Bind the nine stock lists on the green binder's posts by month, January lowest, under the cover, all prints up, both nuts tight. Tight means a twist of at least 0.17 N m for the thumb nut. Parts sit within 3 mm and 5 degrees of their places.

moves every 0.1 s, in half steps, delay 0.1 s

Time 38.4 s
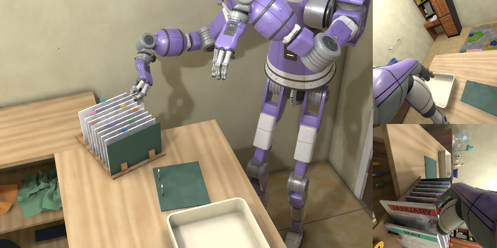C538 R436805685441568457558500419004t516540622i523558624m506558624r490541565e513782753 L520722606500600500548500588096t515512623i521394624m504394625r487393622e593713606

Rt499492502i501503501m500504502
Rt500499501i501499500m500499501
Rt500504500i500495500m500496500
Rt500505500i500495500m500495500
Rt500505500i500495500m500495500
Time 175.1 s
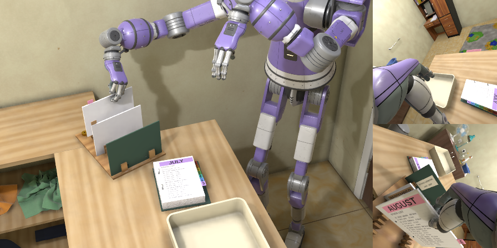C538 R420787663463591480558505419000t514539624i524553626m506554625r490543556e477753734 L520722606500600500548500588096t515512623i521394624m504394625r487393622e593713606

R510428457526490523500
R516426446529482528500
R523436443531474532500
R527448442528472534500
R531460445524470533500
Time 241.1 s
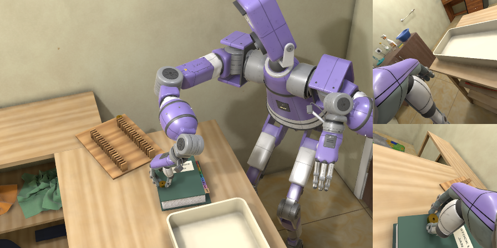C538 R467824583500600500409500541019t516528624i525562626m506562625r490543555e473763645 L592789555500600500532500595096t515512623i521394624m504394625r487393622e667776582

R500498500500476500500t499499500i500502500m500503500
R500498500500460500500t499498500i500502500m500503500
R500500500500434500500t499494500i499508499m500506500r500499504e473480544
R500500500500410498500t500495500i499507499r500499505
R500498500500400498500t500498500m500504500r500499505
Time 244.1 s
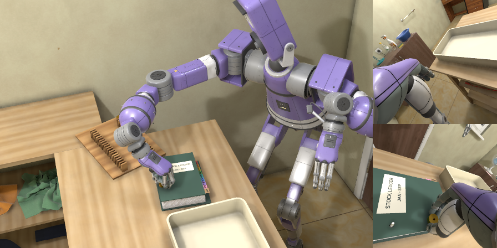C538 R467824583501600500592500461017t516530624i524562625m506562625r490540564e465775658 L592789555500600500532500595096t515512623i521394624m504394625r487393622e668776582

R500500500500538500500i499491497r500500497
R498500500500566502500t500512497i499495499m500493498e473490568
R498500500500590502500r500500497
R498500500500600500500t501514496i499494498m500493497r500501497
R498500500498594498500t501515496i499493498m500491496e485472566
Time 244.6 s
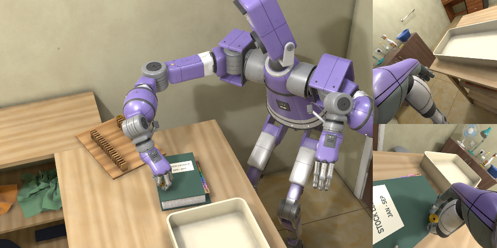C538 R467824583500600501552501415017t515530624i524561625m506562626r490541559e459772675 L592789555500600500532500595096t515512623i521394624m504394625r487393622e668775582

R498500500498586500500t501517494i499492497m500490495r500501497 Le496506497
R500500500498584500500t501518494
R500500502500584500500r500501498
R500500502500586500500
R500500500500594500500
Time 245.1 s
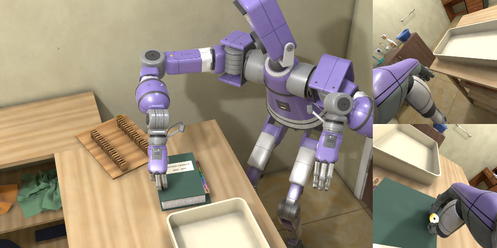C538 R467824583500600500478500402016t514531624i524561625m507563625r490542556e458766680 L592789555500600500532500595096t515512623i521394624m504394625r487393622e667776582

R498500500500598500500
R498500500500602500500
R498500502500604500500
R498500502500610500500e529498414
R500500502502610500500
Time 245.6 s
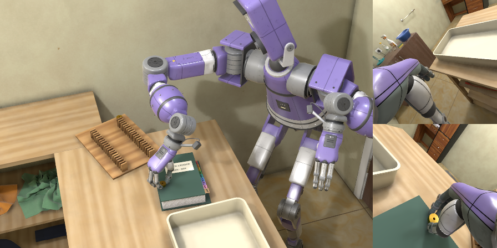C538 R467824583500600499408500460016t515531624i524561625m507563625r490542556e462766664 L592789555500600500532500595096t515512623i521394624m504394625r487393622e667776582

R500500502502606500500e544502409
R500500502502602500500t502515496i498493498m499490496r500501500
R500500502502584500500t502517495i498492498m499489496e543488433
R502500502500562500500e536472450
R502500502500534500500
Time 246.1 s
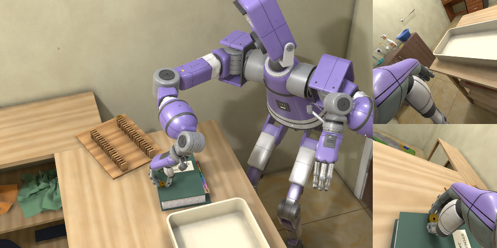C538 R467824583500600500408500539016t516530624i524561625m506562625r490543556e473764645 L592789555500600500532500595096t515512623i521394624m504394625r487393622e667776582

hold
hold
R502498502500494500500t501516495m500491496
R502498502500488500500t500507498i499497499m500496498e497482506
R502498502500486498500t499500500i500501500m499500500
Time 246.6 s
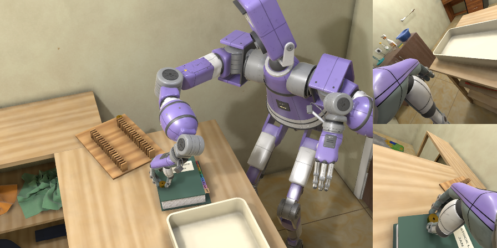C538 R467824583499600500409499541017t516530624i524561625m507562625r490543556e474763644 L592789555500600500532500595096t515512623i521394624m504394625r487393622e668776582

R502496502500486498500t500499500m500501500
R500498502500476500500t499498500i500501500m500502500e488486518
R500500500500460500500t500498500i500501500m500502500 Le500500500
R500498500500434500500t500497500i500503500m500504500
R500498500500410498500t499495500i500508500m500506500r500498504
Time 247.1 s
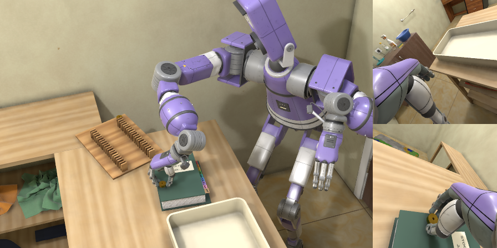C538 R467823583499600500401499511023t516527624i524565626m506565626r490543556e470759650 L592789555500600500532500595096t515512623i521394624m504394625r487393622e668776582

R500502502500398498500t499496500i500506500r500499505
R500500500498396500500r500499505
R500500500498396500500r500499505
R500500500500396500500r500499504e474506583
R500500502500400498500r500499504
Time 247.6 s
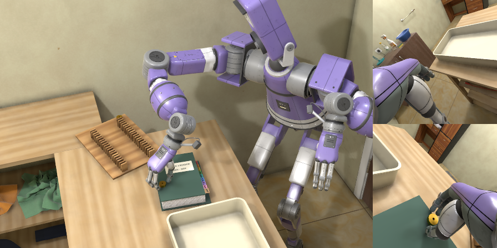C538 R467824583500600501433500426033t515523624i524571626m506570626r490541564e460760672 L592789555500600500532500595096t515512623i521394624m504394625r487393622e668776582

R500498500498402498500
R498498500498408498500
R498498500498418500500
R498500498498424500500
R498500498498424500500
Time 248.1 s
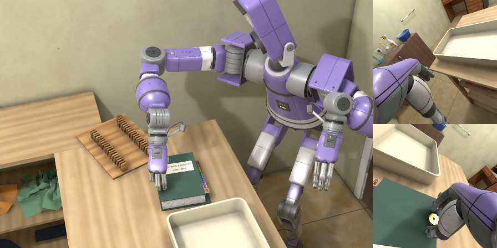C538 R467824583500600501507501400033t515523624i524571626m506570626r490541566e458763680 L592789555500600500532500595096t515512623i521394624m504394625r487393622e668776582

R498500500498424500500e501540482
R498500500500418500500
R500502500502408500500
R502502498500406500500
R502502498498420500500
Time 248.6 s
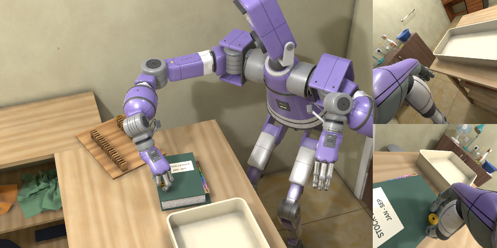C538 R467824583500600500574500433033t515523624i524571626m506570626r490541566e460772668 L592789555500600500532500595096t515512623i521394624m504394625r487393622e668775582

R500502500500440500500t500505500i500493500m500495500
R500502500500460502500
R500502500500476502500t500505500i500493500m500494500
Rt500505500i500493500m500494500
R498500500502498500500t499500500i500493500m500494500
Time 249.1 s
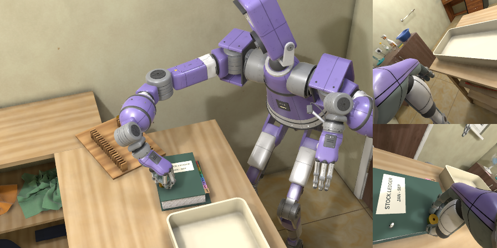C538 R467824583500600500592500461021t515528625i524563626m506564626r490541566e465774659 L592789555500600500532500595096t515512623i521394624m504394625r487393622e668775582

Rt500499500i500493500m500494500
Rt500505498i499496498m500498498
Rt501514496i498494497m500496497r500500498
R498502502t501521494i498492496m500493496r500500497
Ri498490496
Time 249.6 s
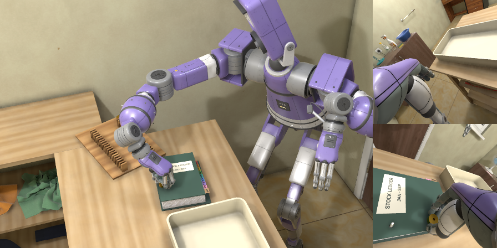C538 R467824583500600500592500461017t516530624i524561626m506562625r490541564e465774658 L592789555500600500532500595096t515512623i521394624m504394625r487393622e668775582

R500500500500514500500i498489496m499491496r500500497
R500500500500538500500r500500497
R498500500500566500500i498490497e472488572
R498500500500590500500r500500497
R498498500498598500500
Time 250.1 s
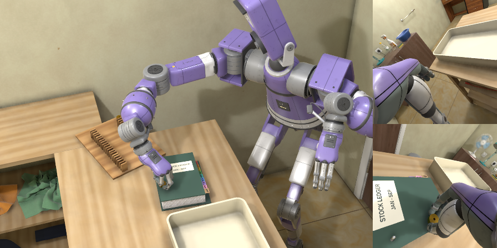C538 R467824583500600501567501426016t515530624i524560626m506562625r490541560e460772671 L592789555500600500532500595096t515512623i521394624m504394625r487393622e667776582

R498498500498592500500
R498500500498588500500t503517494r500501498e492464541
R498500500498582500500
R500500502500578500500
R500500502500582500500t502517495r500501499
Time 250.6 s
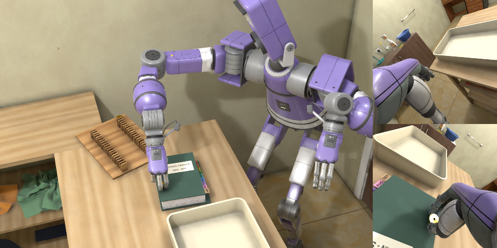C538 R467824583500600500496500400016t515531624i524560626m506562625r490542557e458765680 L592789555500600500532500595096t515512623i521394624m504394625r487393622e667776582

R500500502500588500500
R500500502500596500500
R500500500500602500500
R500500502502608500500
R500500502502608500500e529498412
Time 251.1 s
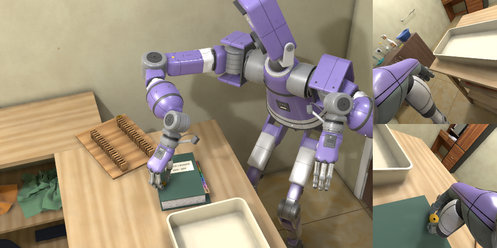C538 R467824583501600499421500439016t515531624i524561626m506563625r490543556e460764669 L592789555500600500532500595096t515512623i521394624m504394625r487393622e667776582

R500500502502604500500
R500500502502592500500
R502500502502572500500t502515496m500491497r500501499
R502500502502540500500t502513496i498491497m500492497e519500467
Rt502512497m500493497
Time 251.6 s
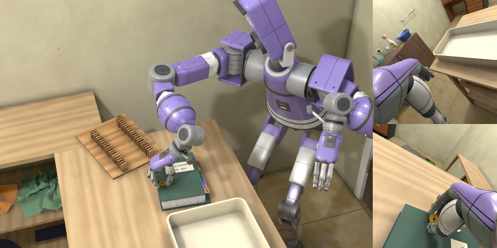C538 R467824583500600499400500505016t515530624i524560626m506562625r490543556e468765652 L592789555500600500532500595096t515512623i521394624m504394625r487393622e667776582

Rt502514496m500492497
R502500502500500500500t502516495i498489496m500491496
Rt501517494
Rm499491496
Rt501513496i498492497m499493497
R502498502500494498500t500504499i499497499m500498499
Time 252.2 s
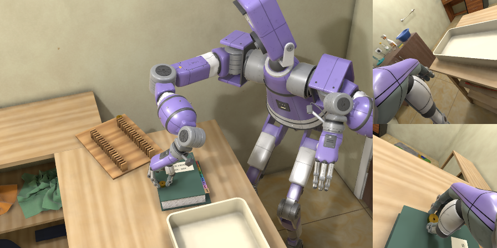C538 R467824583499600499400499507016t516530624i524560626m506562625r490543556e468765652 L592789555500600500532500595096t515512623i521394624m504394625r487393622e668776582

R502496502500490498500t500499500i500501500m500501500
R502496502500488500500t500498500i500501500m500501500
R502496502500484500500t500498500i500501500m500502500
R500498500500472500500t500498500i500501500m500502500
R500500500500456500500t500495500i499506499m500505500r500499502
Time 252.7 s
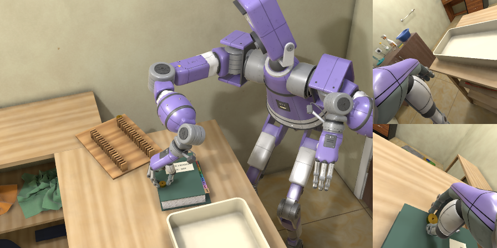C538 R467824583500600500400500493022t516527624i525564626m507565625r490543556e466764655 L592789555500600500532500595096t515512623i521394624m504394625r487393622e667776582

R500500500500428500500t499495500i499509499m500506500r500499505e472490562
R500500500500402498500t499497500i499507499r500499505
R502500502500386498500i500503500m500502500r500499505
R500500502500384500500r500499505e475504587
R500500502498396500500i500499500r500499504 Le500498500
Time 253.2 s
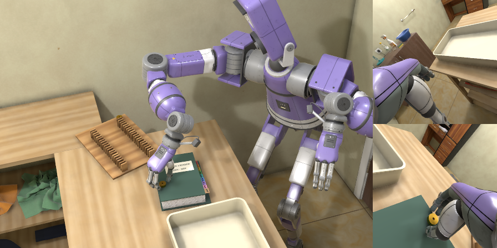C538 R467824583500600501441501420033t515523624i524571625m507570625r490542562e459764674 L592789555500600500532500595096t515512623i521394624m504394625r487393622e668775582

R500500500498406500500r500499503e491494545
R500502500500412498500r500499502
R496496497498418500500
R496500499498422500500
R496500499500418500500e501542482
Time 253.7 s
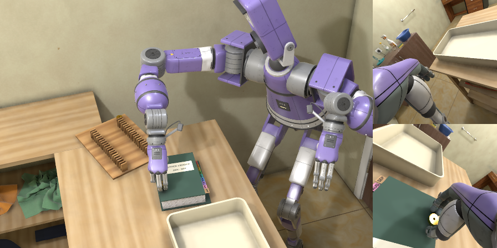C538 R467824583500600501516501401032t515523624i524571625m507570625r490540566e458766680 L592789555500600500532500595096t515512623i521394624m504394625r487393622e668775582

R498500498500412500500e507556465
R500502500498408498500
R500500500498416500500
R502502498500428500500t500503500i500497500m500496500
R502502498500448500500t500504500i500496500m500495500
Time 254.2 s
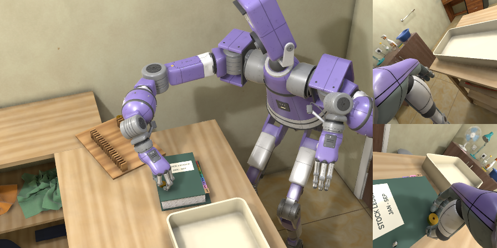C538 R467824583501600500579500438031t515524624i524570625m507570625r490540566e461776667 L592789555500600500532500595096t515512623i521394624m504394625r487393622e668776582

R500502500500468500500t500504500i500496500m500495500
R498502502500486502500t500504500i500496500m500495500
Rt500503500i500496500m500495500
Rt500503500i500496500m500499500
Rt500503500i500496500
Rt500499500i500499500m500498499
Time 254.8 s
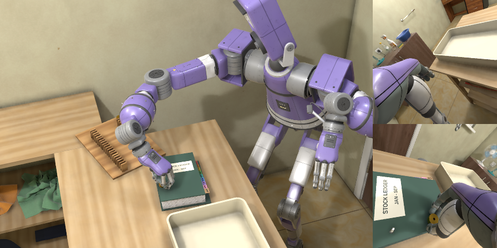C538 R467824583500600500587500450020t515529624i524563626m507564626r490540566e463776662 L592789555500600500532500595096t515512623i521394624m504394625r487393622e668776582

Rt500506498i499497499m499494498r500500499
Rt501512497i499495498m499491497r500500497
R500500500500506500500i499494498
R500500500500528500500t501512497r500500497
R500500500500554500500r500500497
R498500502500580500500
R498500502500592500500t501514496i499493498m500492497r500500497
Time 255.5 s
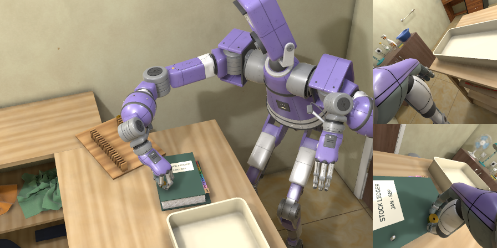C538 R467824583500600500571500429017t515530624i524562625m506562625r490540561e460776672 L592789555500600500532500595096t515512623i521394624m504394625r487393622e668776582

R500500502500596500500t501516495i498492498m500491497r500501497e486474562
R500500500498590500500t501516495i498491497m500491496
R500500500498586500500r500501497
R500500500500586500500r500501498
R500500500500588498500
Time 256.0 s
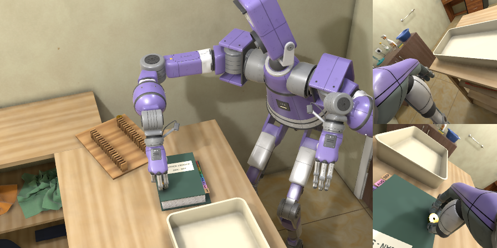C538 R467824583500600500496500400016t515531624i524563625m506562625r490542557e457771681 L592789555500600500532500595096t515512623i521394624m504394625r487393622e668775582

R500500502500596500500
R500500502500606500500r500501499
R500500500500610500500e515498430
R500500500500606500500
R498500500502610500500
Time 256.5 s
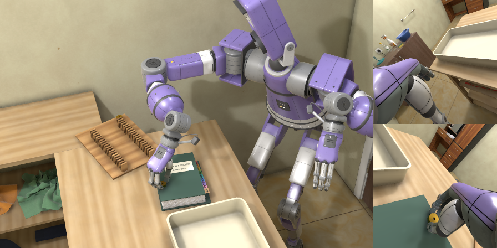C538 R467824583500600499419500441016t515531624i524563625m506562625r490543556e461771667 L592790555500600500532500595096t515512623i521394624m504394625r487393622e667776582

R500500500502608500500e540504410
R500500502502590500500
R500500502502568500500e531486445
R500500502500540500500t501514496i499493498m500493498
R500500502500514502500t500512496m500494498
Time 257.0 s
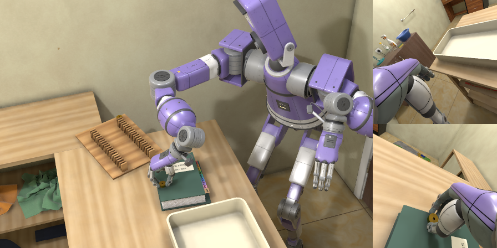C538 R467824583500600500401500516016t515531624i524563625m506562625r490543556e469770650 L592790555500600500532500595096t515512623i521394624m504394625r487393622e668776582

Rt500514496m500493498
R500500502t501516495i498491498m500492497
Rt500513496i499493498m500494497
R500498502500494500500t500504499i500498499m500498499
R500498502500490500500t500499500i500501500m500501500
R500498502500488498500t500499500i500502500m500501500
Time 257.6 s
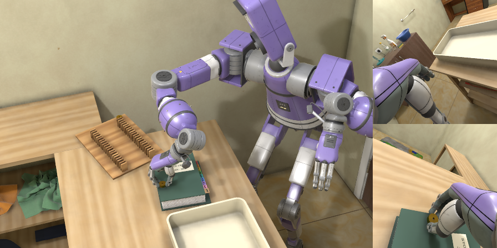C538 R467824583499600500402499517018t516530624i524563625m507562625r490543556e469770650 L592789555500600500532500595096t515512623i521394624m504394625r487393622e668776582

R500498500500486498500t499498500i500502500m500502500
R500498500500476500500t499498500i500502500m500503500
R500498500500462500500t499495500i500505500m500507500r500499502e485488528
R500500500500436500500r500499505
R500500500500412500500r500497506
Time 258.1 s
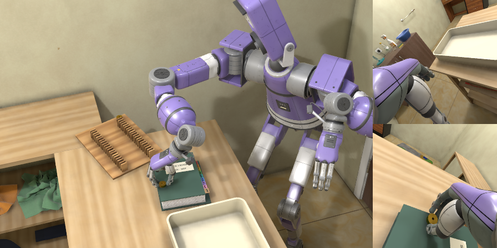C538 R467824583500600500400500493027t515526624i524568625m507568626r490542557e465768657 L592789555500600500532500595096t515512623i521394624m504394625r487393622e668775582

R500500502500402500500i499502500r500498506e466496583
R500500500498398500500r500499505
R502500500498398498500r500500504
R500498500500398498500e485500566
R498498502498400500500 Le500500500
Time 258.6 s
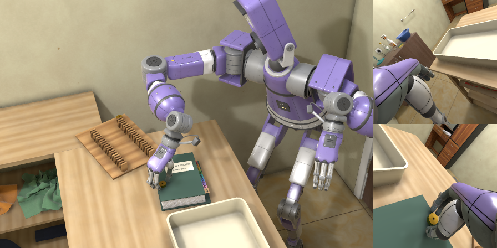C538 R467824583500600501443501418032t515523624i523570625m507570626r490540565e458768677 L592789555500600500532500595096t515512623i521394624m504394625r487393622e668775582

R498500500498406500500
R498502500498414498500
R498498498498414498500
R498500500500414500500
R500500498500406500500
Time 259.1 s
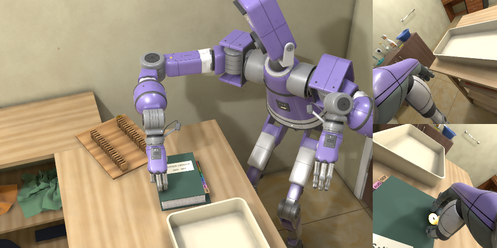C538 R467824583500600501522500402032t515523624i523570625m507570626r490540566e458772679 L592789555500600500532500595096t515512623i521394624m504394625r487393622e668776582

R500500498500404500500
R500500500498398500500
R500500500498402500500
R502502500500418500500
R502504498500434502500t500504500i500496500m499495500
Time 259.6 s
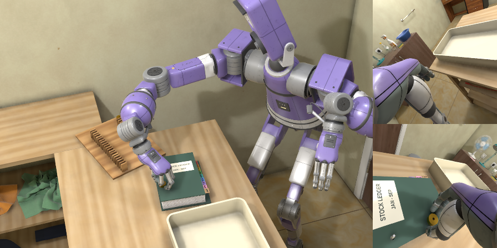C538 R467824583501600500589499454032t515523624i523571625m507570626r490540566e464777659 L592789555500600500532500595096t515512623i521394624m504394625r487393622e668776582

R500504500500456502500t500505500i500495500
R498500500502472502500m500494500
R498500500502488502500t500504500i500495500m500494500
R500500500t500504500i500495500m500494500
R500500502500500500500t500504500i500495500m500494500
